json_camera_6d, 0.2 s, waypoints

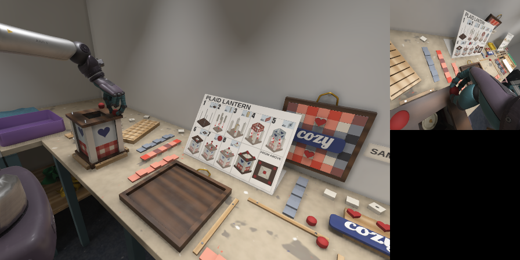R -333 -81 763, -14 90 41, 99 13 7, 13, tips 11 34 123, 24 60 124, 1 63 124, -10 43 56, -22 42 51. Base. Camera 466, 4 -91 -41
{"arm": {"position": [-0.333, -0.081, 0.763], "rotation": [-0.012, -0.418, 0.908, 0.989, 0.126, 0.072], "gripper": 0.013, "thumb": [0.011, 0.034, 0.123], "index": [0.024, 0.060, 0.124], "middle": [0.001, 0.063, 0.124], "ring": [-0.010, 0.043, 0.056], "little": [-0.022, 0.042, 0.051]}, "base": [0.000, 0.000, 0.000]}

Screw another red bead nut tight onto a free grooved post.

{"arm": {"position": [-0.332, -0.081, 0.760], "rotation": [0.135, -0.401, 0.906, 0.980, 0.190, -0.062], "gripper": 0.001, "thumb": [0.020, 0.072, 0.103], "index": [0.020, 0.041, 0.115], "middle": [0.005, 0.044, 0.115], "ring": [-0.010, 0.043, 0.056], "little": [-0.022, 0.042, 0.051]}, "base": [0.000, 0.000, 0.000]}
